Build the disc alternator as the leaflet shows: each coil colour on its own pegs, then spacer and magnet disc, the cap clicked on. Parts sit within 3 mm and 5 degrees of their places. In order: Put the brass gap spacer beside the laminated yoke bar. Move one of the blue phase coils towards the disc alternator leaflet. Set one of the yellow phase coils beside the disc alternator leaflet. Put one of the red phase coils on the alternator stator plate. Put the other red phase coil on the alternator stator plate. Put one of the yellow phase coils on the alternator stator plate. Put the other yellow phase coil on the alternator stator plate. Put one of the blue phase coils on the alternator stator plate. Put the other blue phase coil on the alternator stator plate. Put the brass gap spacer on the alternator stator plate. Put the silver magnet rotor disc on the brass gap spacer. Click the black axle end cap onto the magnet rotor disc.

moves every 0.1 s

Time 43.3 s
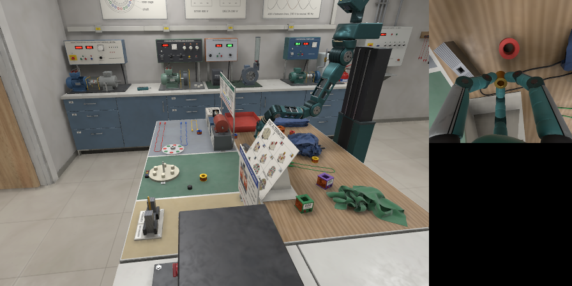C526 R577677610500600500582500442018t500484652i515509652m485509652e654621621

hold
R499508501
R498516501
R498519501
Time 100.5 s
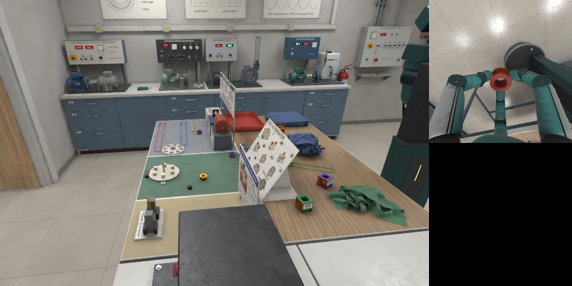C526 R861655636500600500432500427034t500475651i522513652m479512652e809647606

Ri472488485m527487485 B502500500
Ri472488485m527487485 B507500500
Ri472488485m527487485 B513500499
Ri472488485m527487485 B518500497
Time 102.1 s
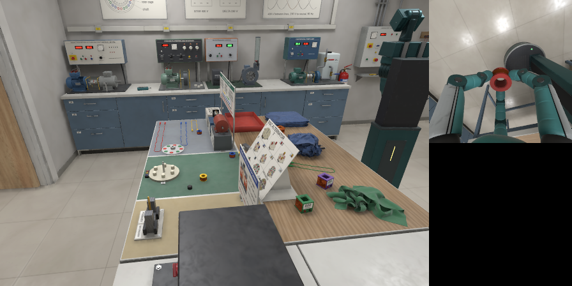C526 R864655694500600500431500427034t500475651i522513652m479512652e812647665

Ri472489485m527488485 B572499501
Ri472489485m527488485 B573499502
Ri472489485m527488485 B575499501
Ri472489485m527488485 B577499501
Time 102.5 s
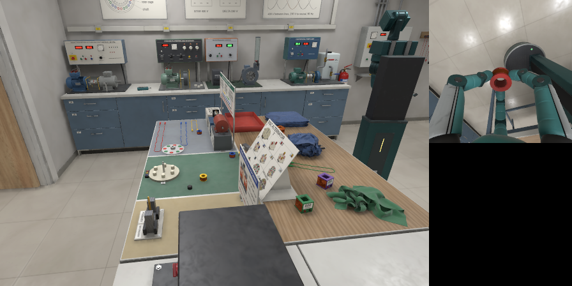C526 R866655724500600500431500427034t500475651i522513652m479512652e814647696

Ri472489485m527488485 B578499502
Ri472489485m527488485 B578499502
Ri472489485m527488485 B578500501
Ri472489485m527488485 B578500501
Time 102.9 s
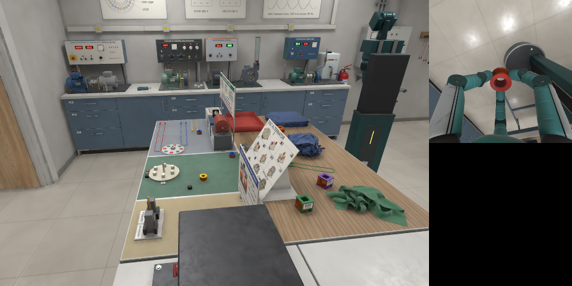C526 R868655757500600500431500427034t500475651i522513652m479512652e816647728

Ri472489485m527488485 B578500500
Ri472489485m527488485 B576500500
Ri472489485m527488485 B574500500
Ri472489485m527488485 B572500499
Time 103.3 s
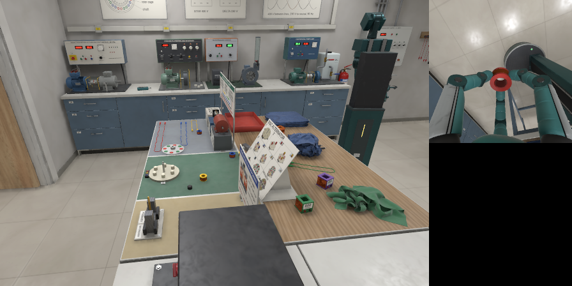C526 R870655789500600500431500427034t500475651i522513652m479512652e818647760

Ri472489485m527488485 B571500499
Ri472489485m527488485 B568500499
Ri472489485m527488485 B565500499
Ri472489485m528488485 B561500499
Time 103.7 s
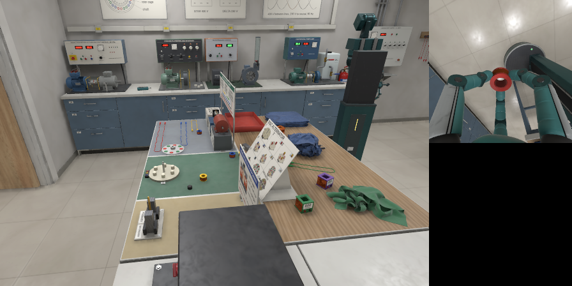C526 R872655817500600500431500428034t500475651i522513652m479512652e819647788

Ri472489485m528488485 B558500500
Ri472489485m528488485 B554500500
Ri472489485m528488485 B550500500
Ri472489485m528488485 B545500499
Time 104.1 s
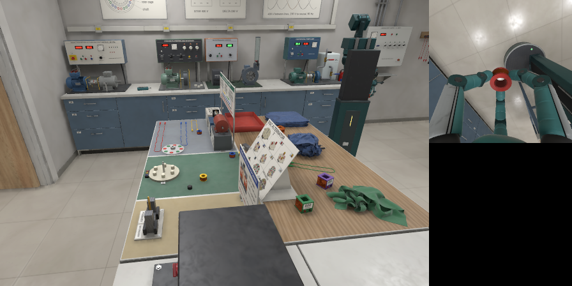C526 R874655840500600500431500428034t500475651i522513652m479512652e821647811

Ri472489485m528488485 B540500499
Ri472489485m528488485 B536500500
Ri472489485m528488485 B531500500
Ri472489485m528488485 B526500500
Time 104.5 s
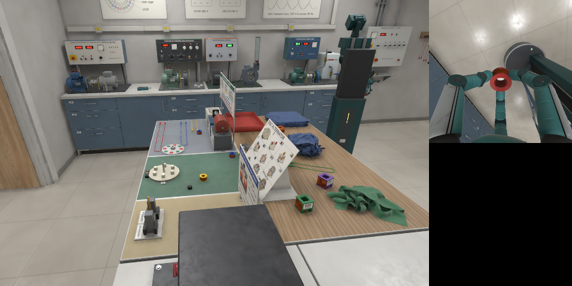C526 R875655855500600500431500428034t500475651i522513652m479512652e822647826

Ri472489485m528488485 B520500500
Ri472489485m528488485 B515500500
Ri472489485m528488485 B509500499
Ri472489485m528488485
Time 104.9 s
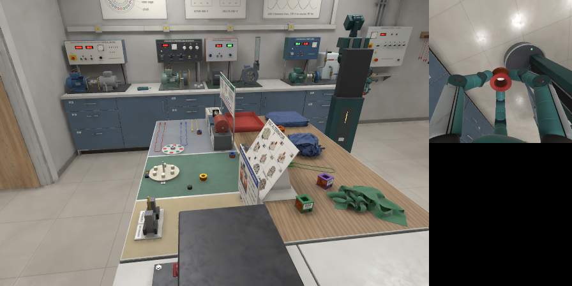C526 R875655862500600500431500428034t500475651i522513652m479512652e822647833

Ri472489485m528488485
Ri472489485m528488485
Ri472489485m528488485
Ri472489485m528488485
